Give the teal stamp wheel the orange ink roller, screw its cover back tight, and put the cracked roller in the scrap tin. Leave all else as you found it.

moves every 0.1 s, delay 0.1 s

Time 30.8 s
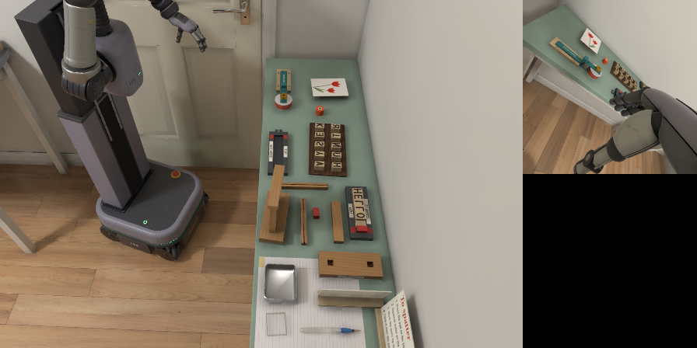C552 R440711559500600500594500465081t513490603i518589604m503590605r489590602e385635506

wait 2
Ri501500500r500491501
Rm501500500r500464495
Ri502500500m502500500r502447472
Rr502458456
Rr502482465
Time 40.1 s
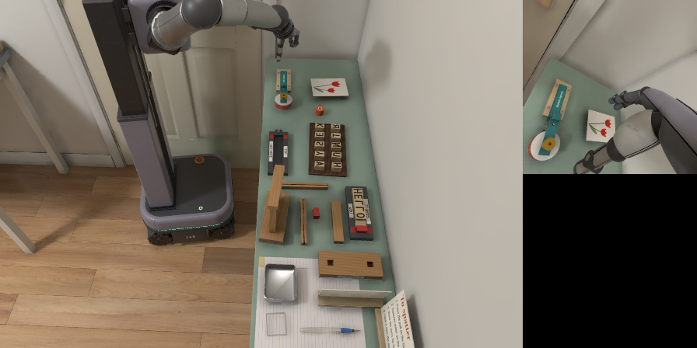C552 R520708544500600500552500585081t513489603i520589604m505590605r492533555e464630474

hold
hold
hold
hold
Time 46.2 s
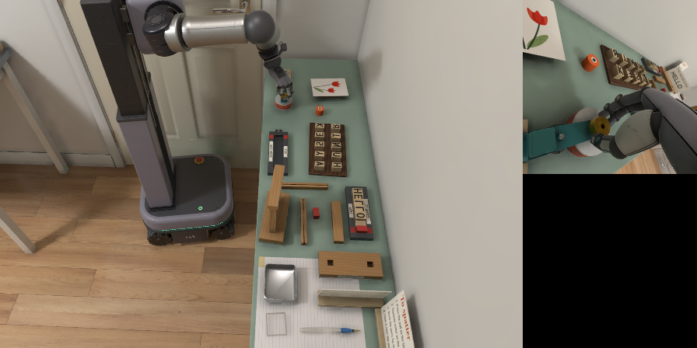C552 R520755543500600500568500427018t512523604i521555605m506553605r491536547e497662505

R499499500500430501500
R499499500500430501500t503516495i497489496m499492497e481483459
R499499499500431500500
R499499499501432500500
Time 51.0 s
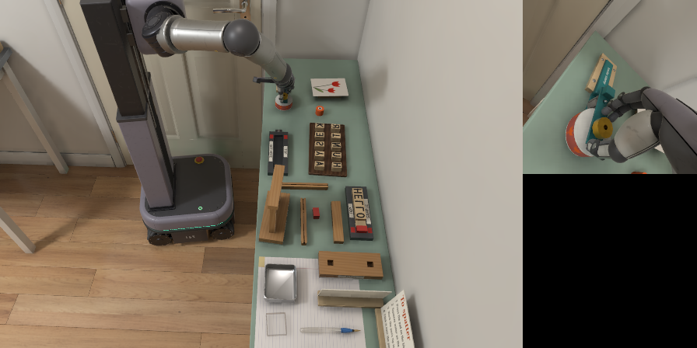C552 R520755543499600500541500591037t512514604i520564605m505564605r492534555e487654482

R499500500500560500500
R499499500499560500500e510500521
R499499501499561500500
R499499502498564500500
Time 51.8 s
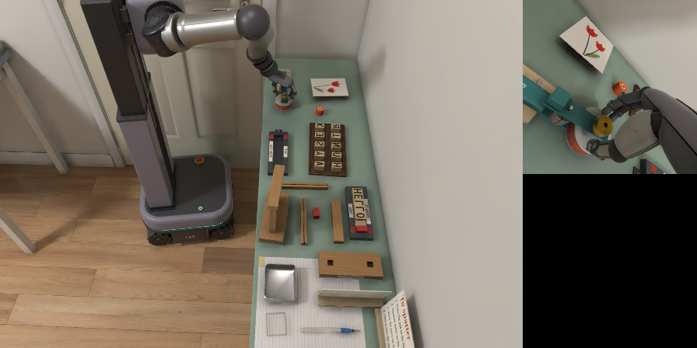C552 R520755543500600501594500466037t512514604i520564605m505564605r492534555e494654499

R499499501499570501500
R499500500499570501500
R500500501499570501500
R500500500499570500500
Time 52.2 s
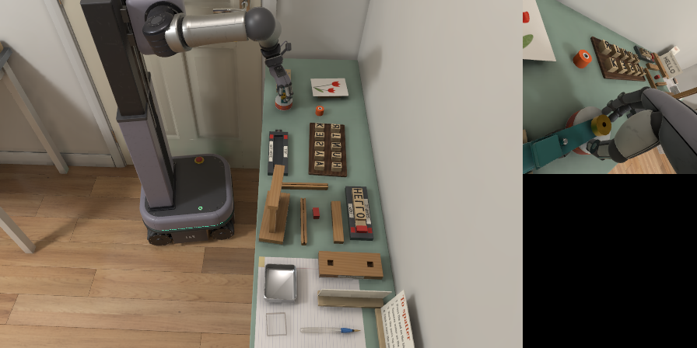C552 R520755543500600500539500408037t512514604i520564605m505564605r492534555e498662509

R500499500500570500500
R499499500500570500500
R499499500500570500500
R500499500500570500500
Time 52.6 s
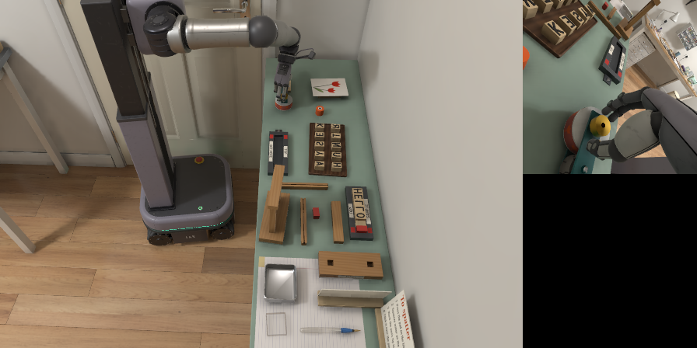C552 R520755543500600500449500414037t512514604i520564605m505564605r492534555e499671512

R500499500500571500500
R500499500500571500500
R499499500500571500500
R499499500500570500500
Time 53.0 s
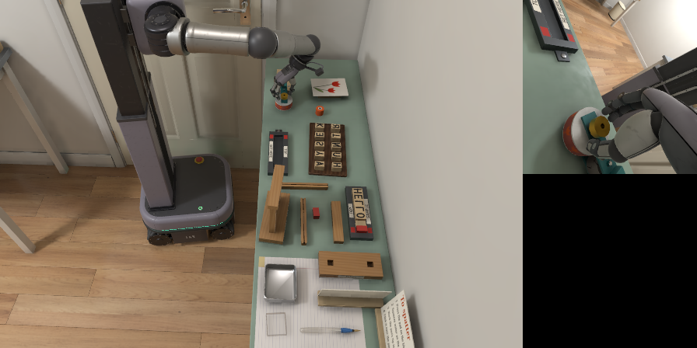C552 R520755543500600500402500480037t512514604i520564605m505564605r492534555e498676504

R499499501500570500500
R498499501500570501500e483500450
R498499501500571501500
R498498501500571501500
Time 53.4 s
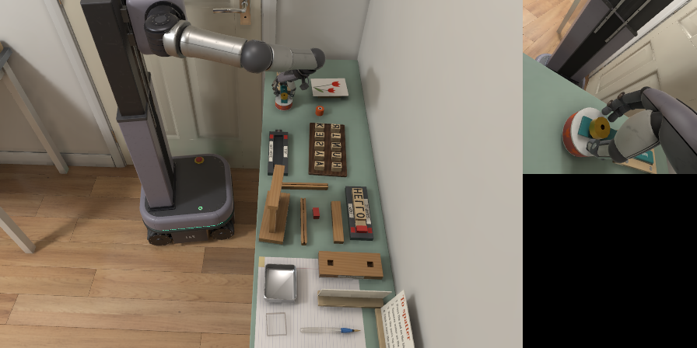C552 R520755543500600500419500558037t512514604i520564605m505564605r492534555e493676488

R498499501500570500500
R499498501500565500500
R499499501500559500500
R500499501501550500500
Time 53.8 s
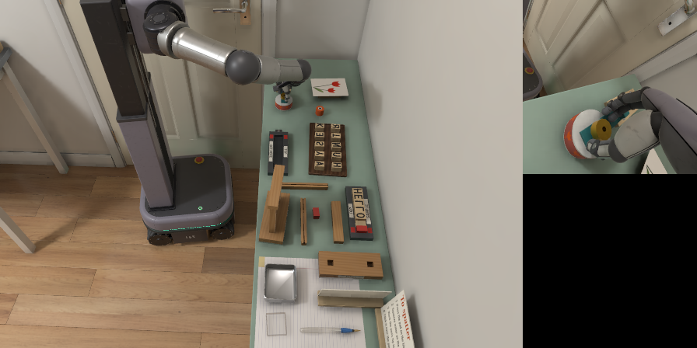C552 R520755543500600499475501597037t512514604i520564605m505564605r492534555e487673477

R500499500501541500500
R501499500501533500500
R501499500500528500500
R500500501500525500500
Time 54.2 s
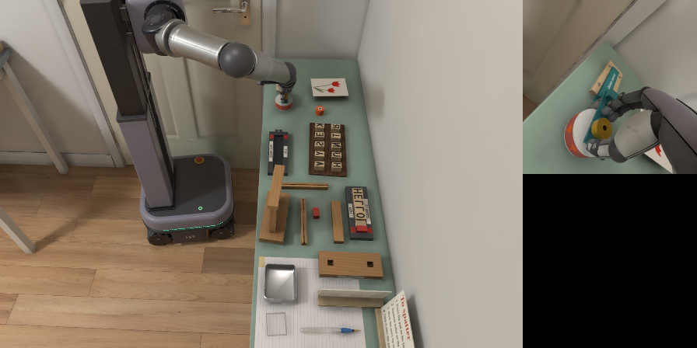C552 R520755543499600500527500596037t512514604i520564605m505564605r492534555e484662475

R500499501500523500500
R499499502500520500500
R500499501499516499500
hold
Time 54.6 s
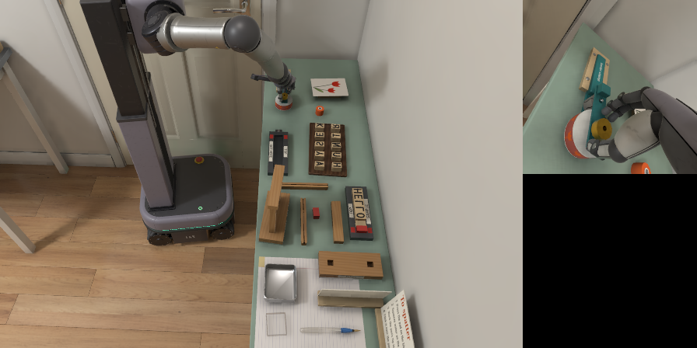C552 R520755543499600500549500587037t512514604i520564605m505564605r492534555e488650487

hold
R499500501500501500500
hold
hold
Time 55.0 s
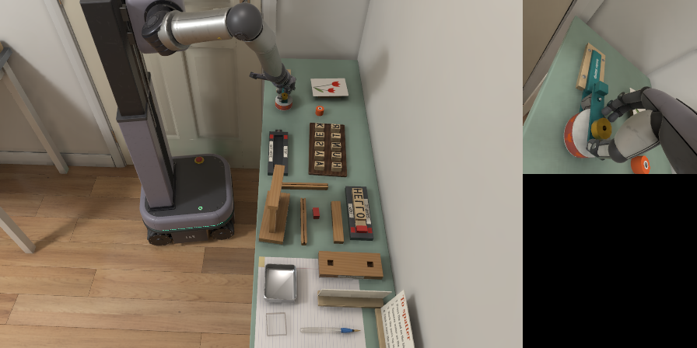C552 R520755543500600500552500585037t512514604i520564605m505564605r492534555e489648490

hold
R500499500t500505500i500495500m501495500
R501499499500499500500
Rt500505500i500495500m500495500
R500499500500498500500t500504500i500495500m500495500
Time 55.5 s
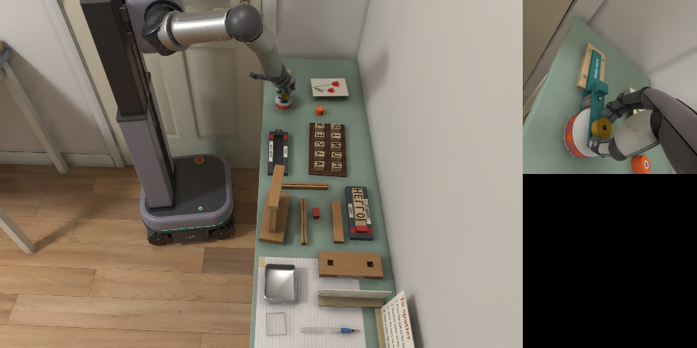C552 R520755543500600500552500585029t513518604i520560605m506560605r492534555e489648489

Rt500504500i500495500m500495500
Rt500504500i500495500m500495500
R500500501500499500500t500502500i500499500
R500500501500498500500t500505499i500498499m500498499
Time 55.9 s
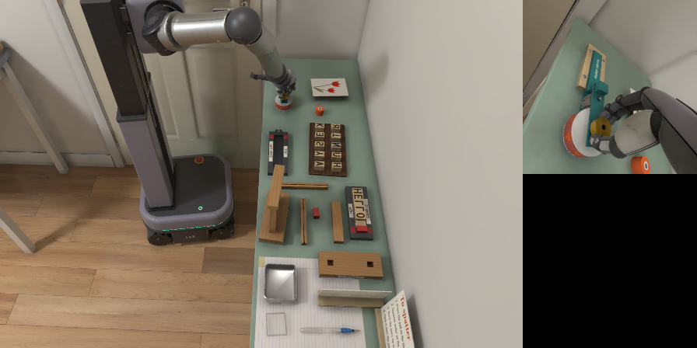C552 R520755543500600500551500586022t513521605i520555606m505555606r492534555e488649488

R500500501500495500500t501510497i499495498m500496497r500500498
R500499500500491500500t501515496i499493498m500494497
R500499500500485500500t501514496r500500497
R500499500500481500500m499493498
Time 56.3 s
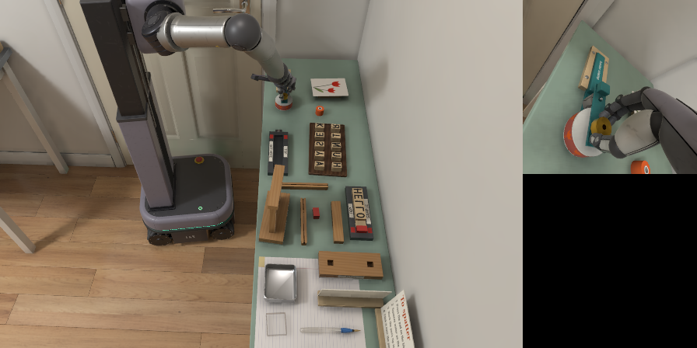C552 R521755543499600500545500589019t513523604i520554605m506555605r492534554e488652485

R499499500500478499500r500500498
R499498500500477499500i499493498r500500498
R499498501500473499500
R499498502500469500500t499513496r500500498
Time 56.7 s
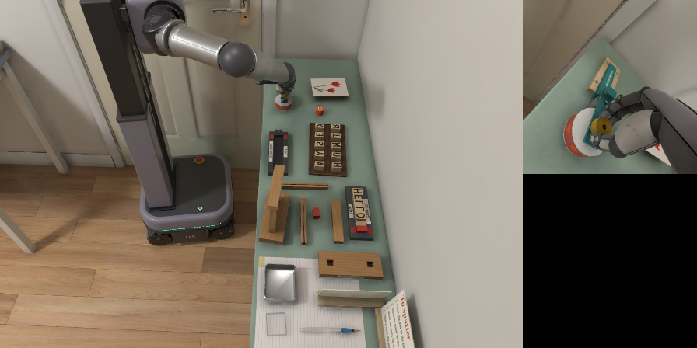C552 R520755543500600500517500599019t514523604i520554605m505555605r492534551e483667472

R499498502500461500500
R499499502500452500500r500501498
R499499502500442500500
R499499502500435500500
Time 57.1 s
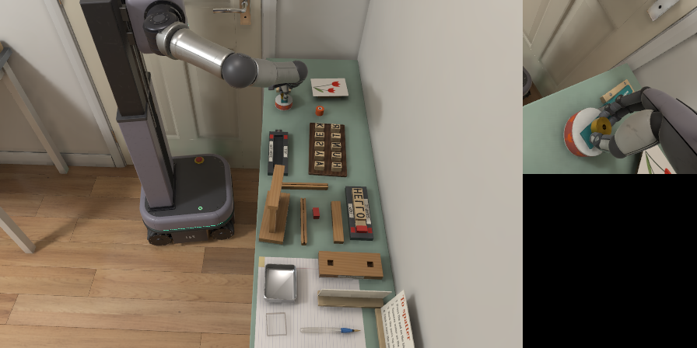C552 R520755543500600499474501597019t514523604i520554605m505555605r492534549e485673474

R500498502500431500500t499513496r500501499
R500498501500429501500
R500499501500429501500
R500499501500429500500
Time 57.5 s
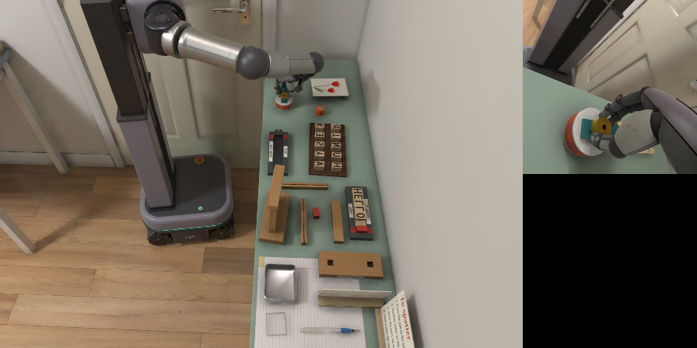C552 R521755543500600500408500539019t514523604i520554605m505555605r492535548e495678492

R499499501500429500500
R499499501499429499500t498513496r500501499
R499499500499428499500
R499499500499428499500
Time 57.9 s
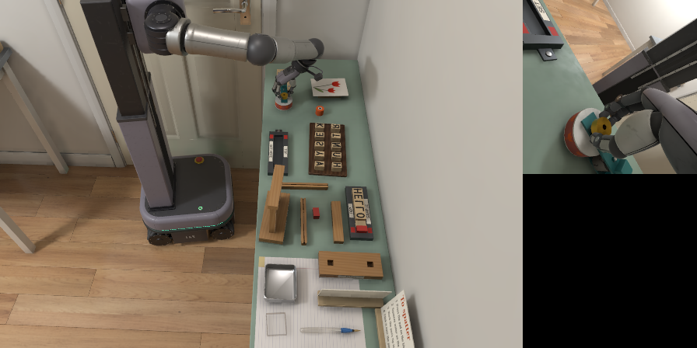C552 R520755543499600501409500459019t513523604i520554605m505555605r492536547e499677506

R499499500499428499500
R499499501499429500500
R498499501500429500500
R498499501500429500500e498479495
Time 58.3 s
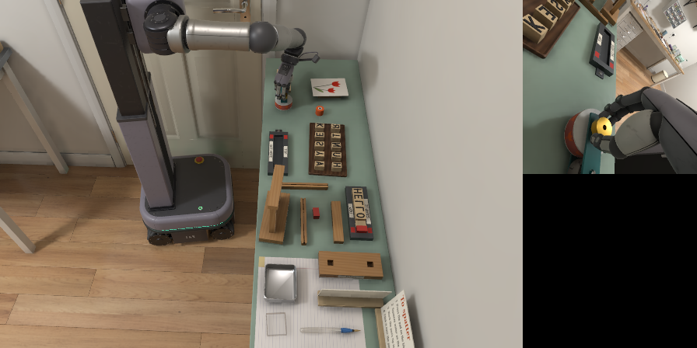C552 R521755543500600500469500405019t513523604i520554605m505555605r492536547e499671511

R498499501500429500500
R498499501500430500500
R497499500500430500500
R497499500500430500500
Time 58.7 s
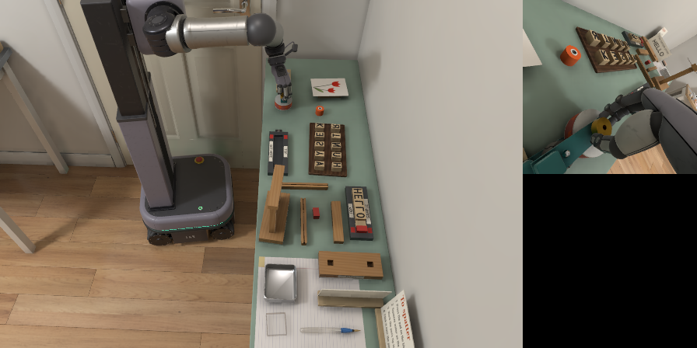C552 R520755543500600500550500413019t512523604i520554605m505555605r492536547e498664507

R498499500500430500500
R498499500500430500500e487479464
R499499499500430500500
R499499499500430500500
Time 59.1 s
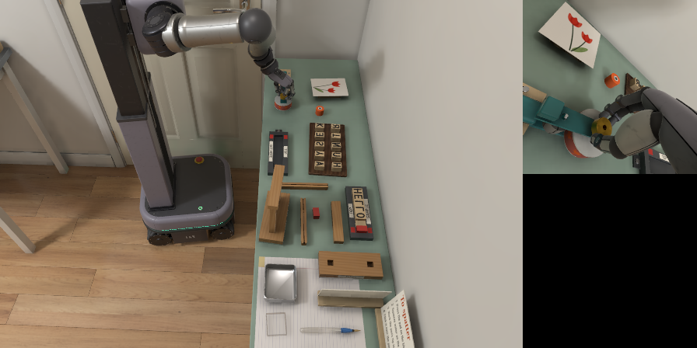C552 R520755543500600500597500478019t512523604i520554605m505555605r492536547e494656496

R500499499500431500500
R500499499500433500500
R501499499500436500500
R501499499500437500500
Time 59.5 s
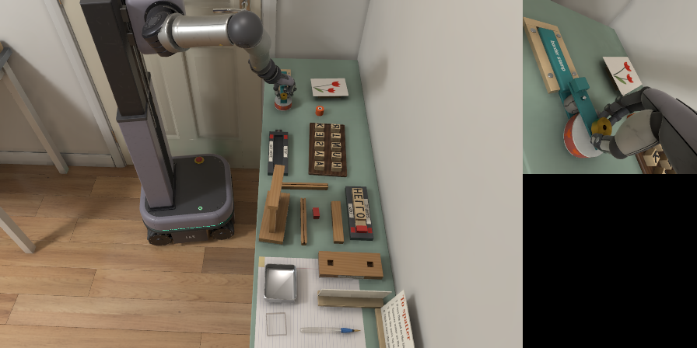C552 R520755543500600500584500554019t512523604i520554605m505555605r492536547e488651486

R501499499500437500500
R500499499500436500500
R500499500500434500500e505518498
R500499501500432501500
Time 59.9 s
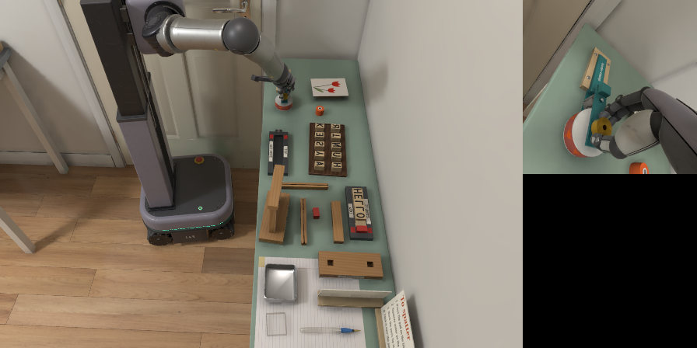C552 R520755542500600500534500594019t512523604i520554605m505555605r492536547e487653482

R500498502500431501500
R500498503500430501500
R500498504500430500500
R500498504500429500500
